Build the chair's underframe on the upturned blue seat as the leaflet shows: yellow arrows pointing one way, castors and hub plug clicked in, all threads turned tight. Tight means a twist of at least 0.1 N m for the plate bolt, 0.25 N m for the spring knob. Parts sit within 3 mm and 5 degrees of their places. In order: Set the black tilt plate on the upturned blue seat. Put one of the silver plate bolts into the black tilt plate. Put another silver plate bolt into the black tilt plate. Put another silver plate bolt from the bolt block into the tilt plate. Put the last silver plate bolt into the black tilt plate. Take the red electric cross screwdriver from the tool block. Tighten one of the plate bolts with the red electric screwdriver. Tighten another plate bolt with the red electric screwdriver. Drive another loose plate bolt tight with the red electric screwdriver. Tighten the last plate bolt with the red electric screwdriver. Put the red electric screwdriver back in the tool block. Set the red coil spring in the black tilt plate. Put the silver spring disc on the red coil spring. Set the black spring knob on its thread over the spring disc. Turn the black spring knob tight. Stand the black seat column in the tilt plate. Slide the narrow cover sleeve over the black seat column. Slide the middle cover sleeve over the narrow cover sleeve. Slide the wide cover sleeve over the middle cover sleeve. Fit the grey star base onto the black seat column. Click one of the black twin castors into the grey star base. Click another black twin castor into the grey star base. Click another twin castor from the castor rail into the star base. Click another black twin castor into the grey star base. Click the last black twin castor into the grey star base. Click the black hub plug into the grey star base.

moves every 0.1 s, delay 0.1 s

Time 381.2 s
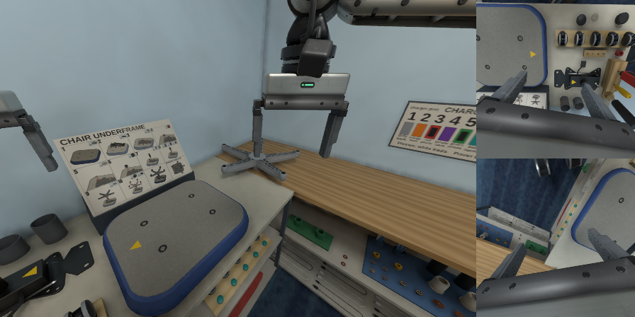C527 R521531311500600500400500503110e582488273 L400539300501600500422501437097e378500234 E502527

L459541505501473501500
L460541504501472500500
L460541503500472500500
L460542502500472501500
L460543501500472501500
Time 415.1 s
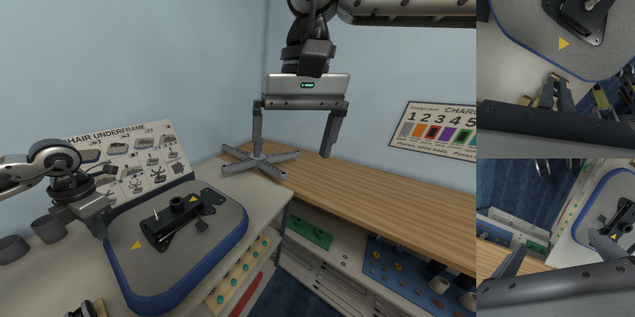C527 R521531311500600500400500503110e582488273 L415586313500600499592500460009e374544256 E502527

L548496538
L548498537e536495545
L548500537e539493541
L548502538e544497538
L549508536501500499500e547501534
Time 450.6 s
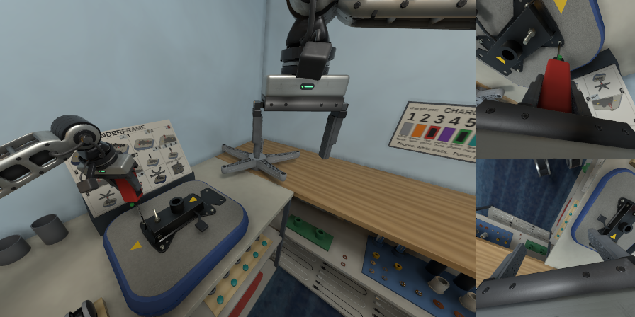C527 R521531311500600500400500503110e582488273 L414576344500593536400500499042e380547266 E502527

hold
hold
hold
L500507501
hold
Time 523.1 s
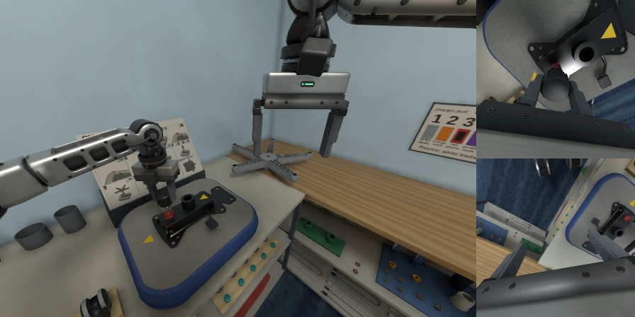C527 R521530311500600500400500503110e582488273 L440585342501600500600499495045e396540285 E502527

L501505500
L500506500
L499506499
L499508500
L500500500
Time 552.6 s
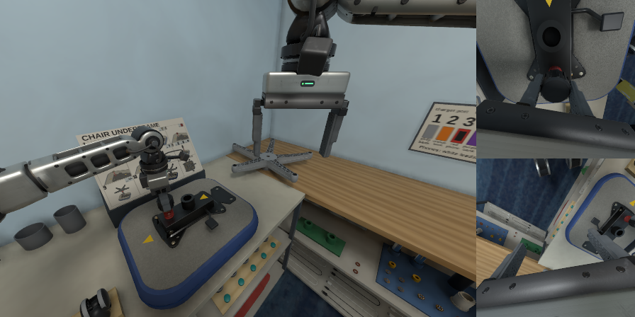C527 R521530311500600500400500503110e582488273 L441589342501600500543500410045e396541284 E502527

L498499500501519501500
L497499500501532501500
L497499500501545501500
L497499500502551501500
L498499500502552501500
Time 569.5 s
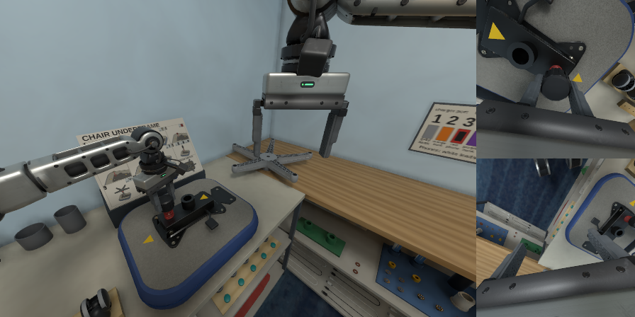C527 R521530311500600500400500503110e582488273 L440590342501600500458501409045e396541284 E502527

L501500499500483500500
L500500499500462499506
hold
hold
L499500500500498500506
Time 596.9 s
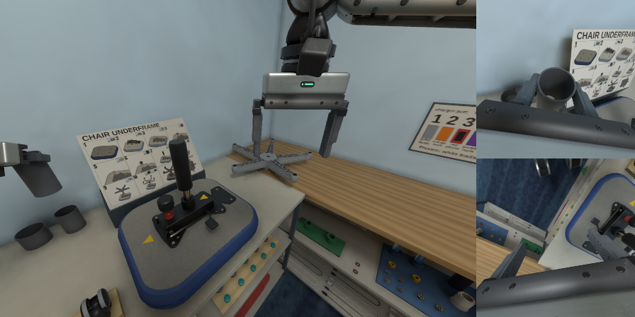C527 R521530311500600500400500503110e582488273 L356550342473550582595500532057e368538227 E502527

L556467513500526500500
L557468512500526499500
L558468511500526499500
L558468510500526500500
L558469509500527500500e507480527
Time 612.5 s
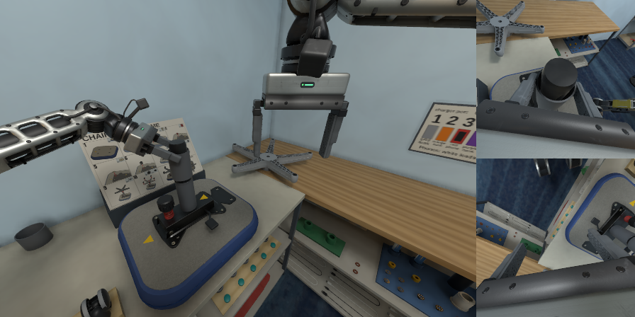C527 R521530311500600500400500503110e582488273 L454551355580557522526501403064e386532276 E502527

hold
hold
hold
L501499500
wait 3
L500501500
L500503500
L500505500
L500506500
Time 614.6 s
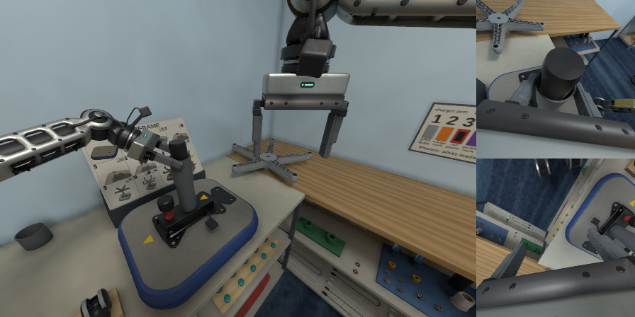C527 R521530311500600500400500503110e582488273 L454556355580557522526501403064e386534276 E502527

L499541500
L499541500e500511500
L500539500e501511500
L500536500
L500526499
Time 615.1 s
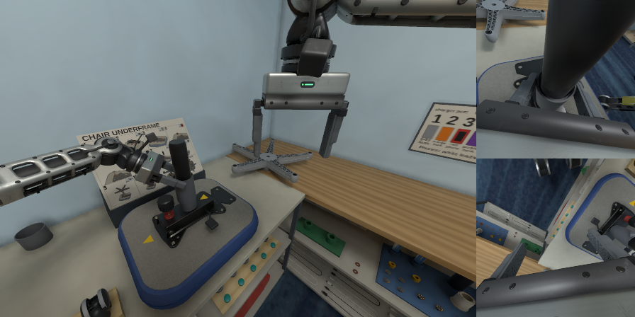C527 R521530311500600500400500503110e582488273 L454576355580556522526501403064e386541275 E502527

L500516499
L500506500
L500502500
hold
hold
L500501500500500501511
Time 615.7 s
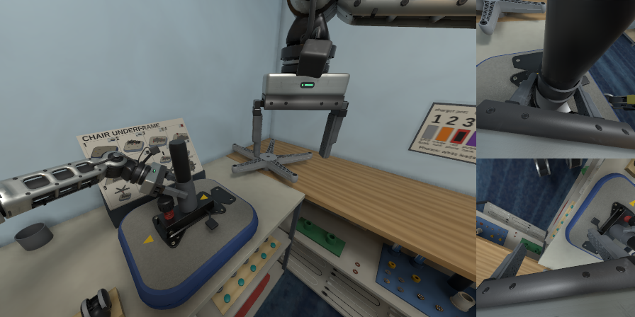C527 R521531311500600500400500503110e582488273 L454584355580556522526501403064e386545275 E502527

L498500500
L489494497
L478484494
L470477492500499500500
L465474492500496499500
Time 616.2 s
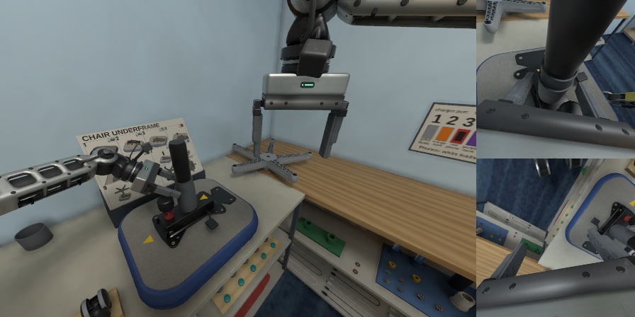C527 R521531311500600500400500503110e582488273 L449581353579557522526501403075e384543273 E502527

L461476495500486499500
L457481497500475500514
L453486498500470500500
L448491498500469500500
L445496499500469500500
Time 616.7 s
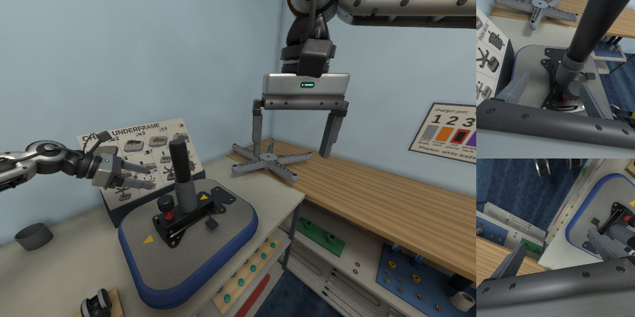C527 R521531311500600500400500503110e582488273 L425570351566557550560501420089e374538255 E502527

L443499498500469500500
L442502497500469500500
L441504497500469500500
L440507496500469500500
L439509495500469500500
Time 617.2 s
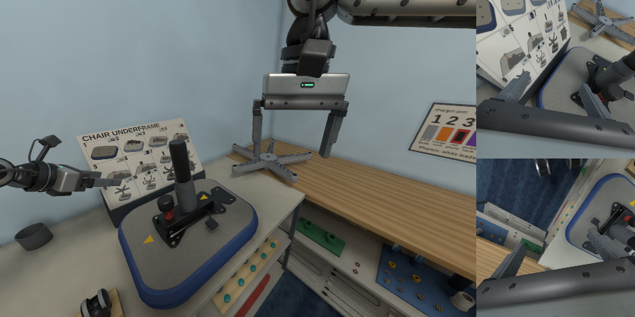C527 R521531311500600500400500503110e582488273 L393570349528556578594501466089e369536236 E502527

L439511494500469500500
L439513494500469500500
L439516493500469500500
L440519492500468500500
L442523491500468500500
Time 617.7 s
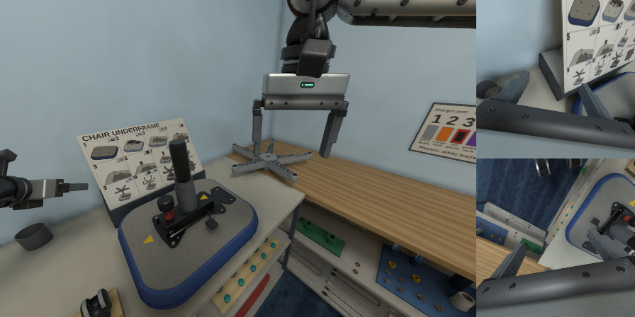C527 R521531311500600500400500503110e582488273 L361577346481557580598501522089e368536230 E502527

L444527490500468500500
L448532490500469500500
L454536490500469500500
L463543489500468500500e506510535
L472546490500469501500e511512541
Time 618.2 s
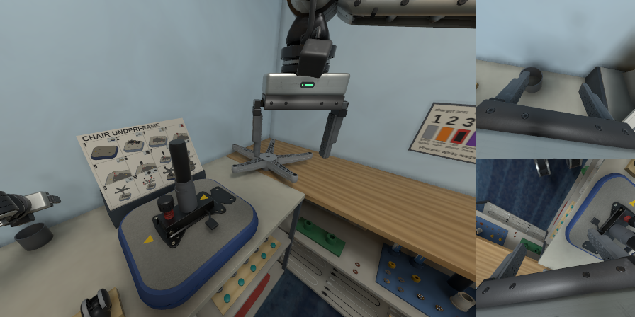C527 R521530311500600500400500503110e582488273 L335592341444557561574501567089e369539239 E502527

L482541493501474501500e513513541
L492537494500479500500e514516534
L497524497500486500500e511513523
L500514498499492500500
hold
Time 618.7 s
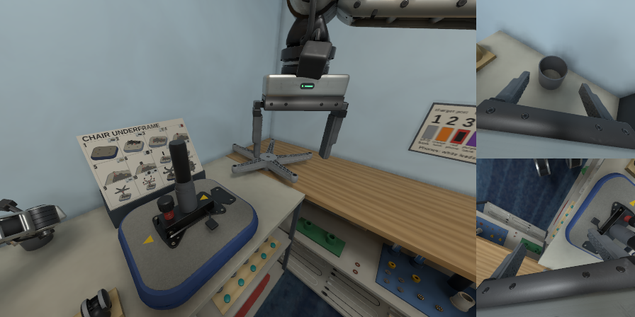C527 R522531311500600500400500503110e582488273 L326613337423556531538501592089e375546257 E502527

L501502499500499500500
L500500500
hold
L498501501
L487509505500500499500
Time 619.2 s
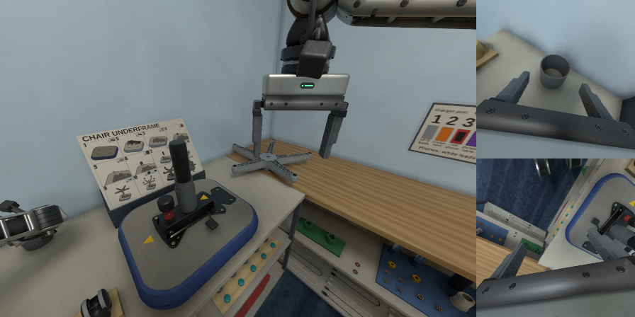C527 R521531311500600500400500503110e582488273 L326613337422556530536501593089e376547258 E502527

L475518508
L470522510
L472520510
L480515509
L487509506
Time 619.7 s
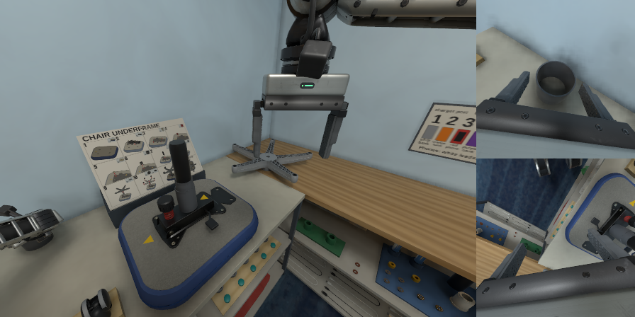C527 R521531311500600500400500503110e582488273 L314622341423556529536501593089e383555267 E502527

L494504503501501500500
L498501500
L500500500500500500500
L500500500500500500497
hold
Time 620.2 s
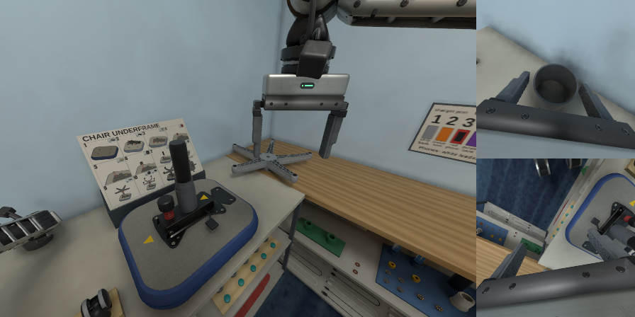C527 R521531311500600500400500503110e582488273 L311624342423556530537500593089e388560272 E502527

L499500500500500500497
L500500500
L501500500500500500497
hold
L500500500500500500497
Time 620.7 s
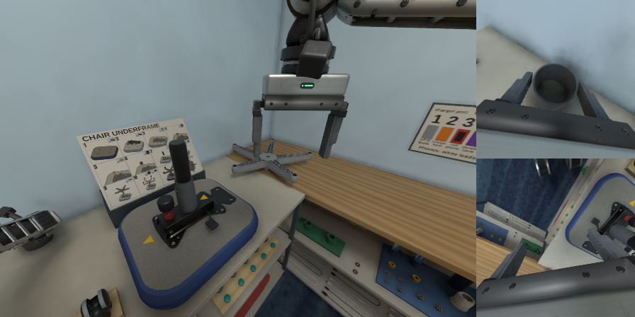C527 R521531311500600500400500503110e582488273 L311624342423556530537500593080e388560272 E502527

hold
L500500500500500500497
hold
L500500500500500500497
hold
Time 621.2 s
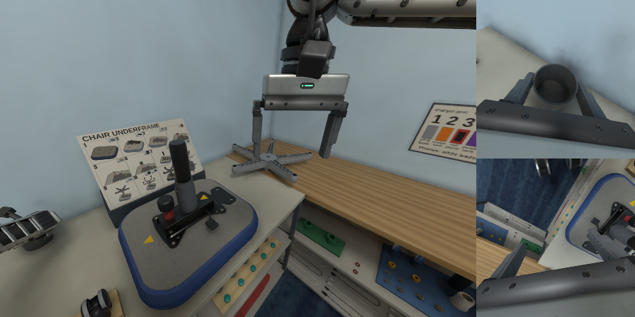C527 R521531311500600500400500503110e582488273 L311624342423556530537500593071e388560272 E502527

L500500500500500500497
hold
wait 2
L502487500
L507474501
L519465500
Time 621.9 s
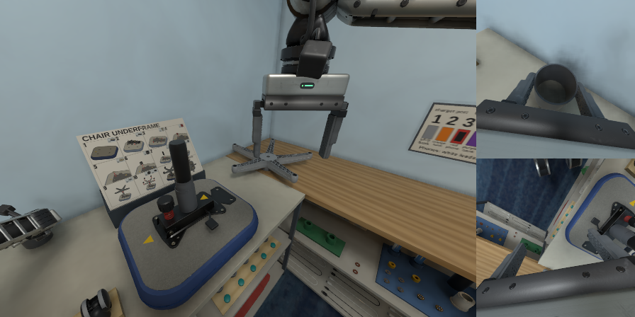C527 R521531311500600500400500503110e582488273 L312620342423556530537500593069e386558270 E502527

L533464501
L540462502
L544461503
L547461503
L548461503e496485496
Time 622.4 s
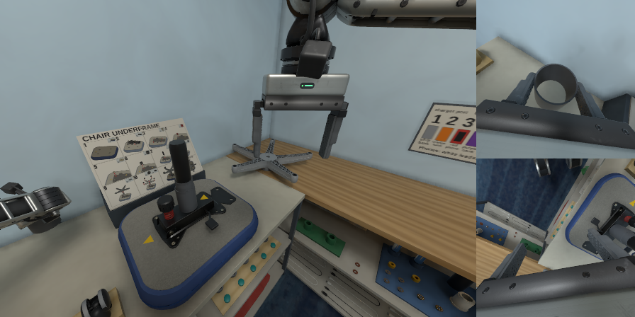C527 R521531311500600500400500503110e582488273 L331600343423556531537500593069e376545260 E502527

L548461503e500487503
L548461504e502489506
L548462504e504490509
L548463504e506491514
L549463504e510490518
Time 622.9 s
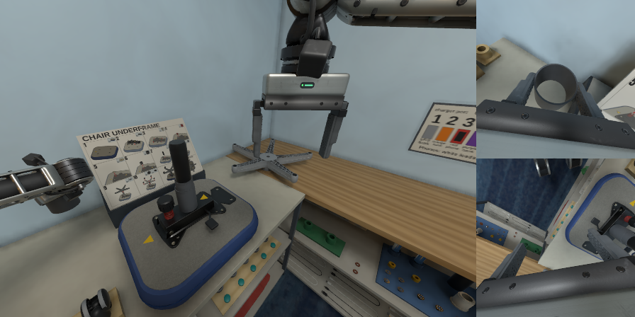C527 R521531311500600500400500503110e582488273 L357579345423556531537500593069e376538260 E502527

L550462505
L549462505500499500500
L549463505
L549464504e520478524
L549464504e525465524
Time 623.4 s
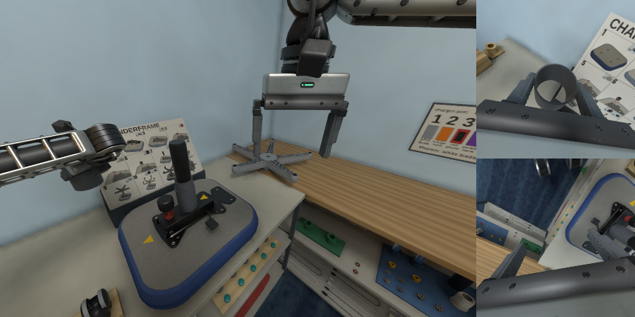C527 R521531311500600500400500503110e582488273 L383559347423556530536500593069e382532271 E502527

L549463505e529457521
L549464505e534455519
L549464505e539454515
L550464505e544453511
L551465505e549455507
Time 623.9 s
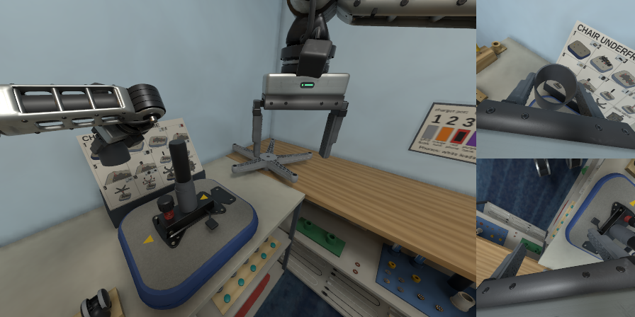C527 R521531311500600500400500503110e582488273 L410540349423556530536500593069e399510281 E502527

L551466505e551461504
L551468506e553470503
L552471507e553479504
L550479506e552487504
L546488506e547496504
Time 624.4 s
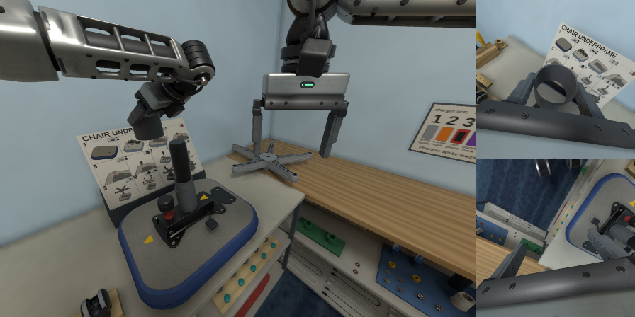C527 R521531311500600500400500503110e582488273 L438523353423556530536500593069e427492284 E502527

L534500505
L520512503
L508515502
L503510501
L501505500
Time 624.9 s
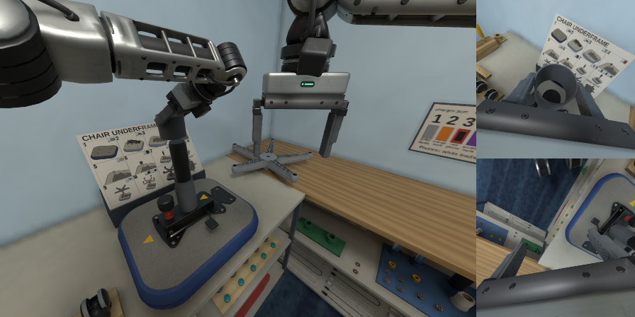C527 R521530311500600500400500503110e582488273 L451525354423556530536500593069e442492287 E502527

hold
hold
hold
hold
L501507501
L503516502499500499500
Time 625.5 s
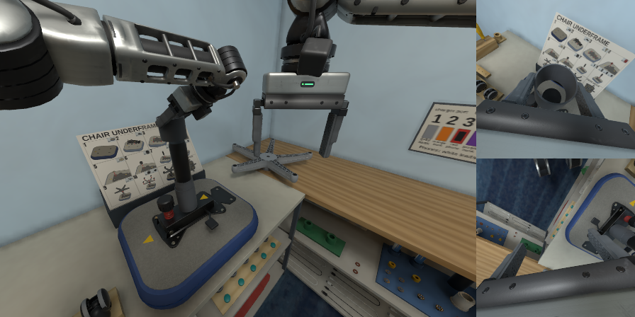C527 R521530311500600500400500503110e582488273 L451526354423556530536500593069e442493287 E502527

L503523502
L501527501500500500500
L499538500
L499549499
L500555499
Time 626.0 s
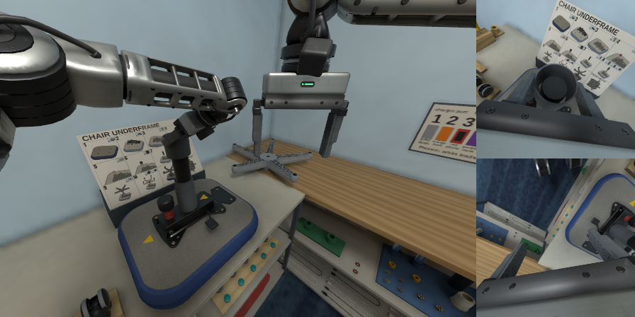C527 R521530311500600500400500503110e582488273 L451539355423557530536500593069e441498291 E502527

L500554499
L500545499
L500533499
L501518500
L500506500
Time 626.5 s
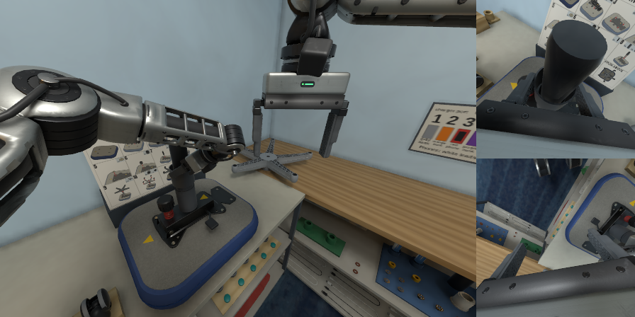C527 R521530311500600500400500503110e582488273 L451565354423557530536500593069e440509296 E502527

hold
hold
L500500500
L500502500
L500504500
L500506501
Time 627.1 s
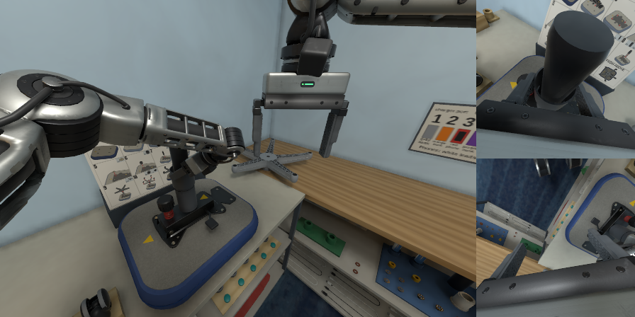C527 R521530311500600500400500503110e582488273 L451566354423557530536500593069e440510296 E502527

L500506501
L500506500
L500506500
L500506500
L500507500
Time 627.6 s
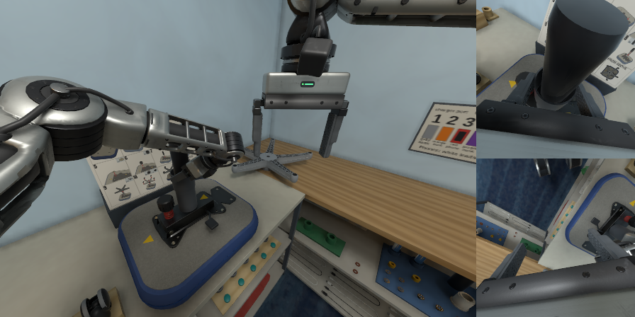C527 R521530311500600500400500503110e582488273 L451569355423556530536500593069e441511297 E502527

L500500500
hold
hold
hold
hold
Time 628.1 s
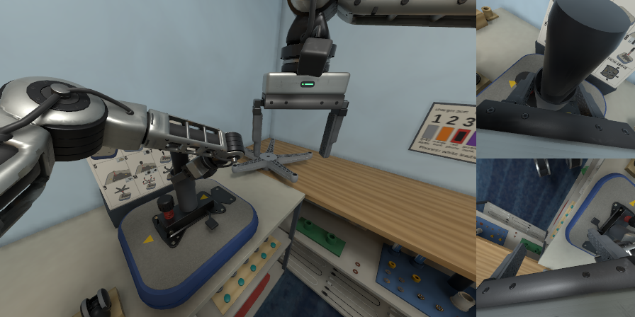C527 R521530311500600500400500503110e582488273 L451569355423557530536500593069e441512297 E502527

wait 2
L499499500
hold
L499500499
L500501499
L502500499
L502500500
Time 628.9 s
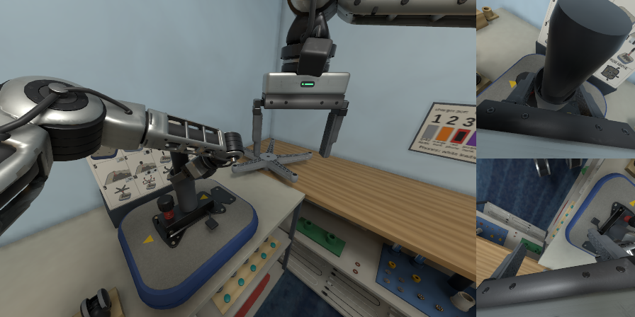C527 R521530311500600500400500503110e582488273 L451569354423557530536500593069e440511297 E502527

L501501501
L500501502
L499500501
L499500500
hold
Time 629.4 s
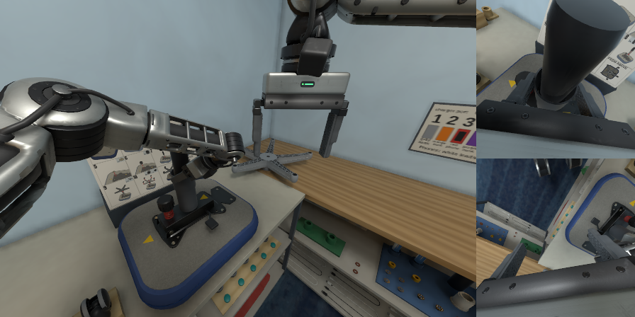C527 R521530311500600500400500503110e582488273 L451569355423557529536500593069e441512297 E502527

L500502499
L500504499
L500504500
hold
hold
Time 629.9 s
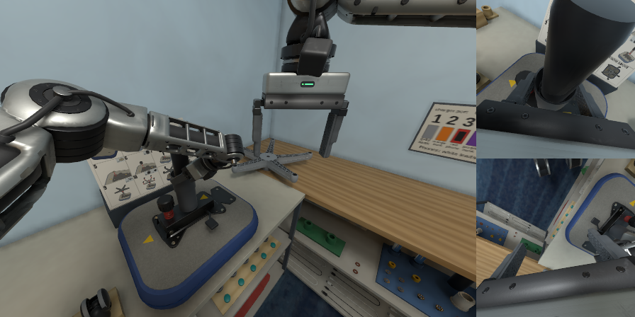C527 R521530311500600500400500503110e582488273 L451570355423557529536500593069e441512297 E502527

hold
L501518500
L501537500
L501545500
L501540500
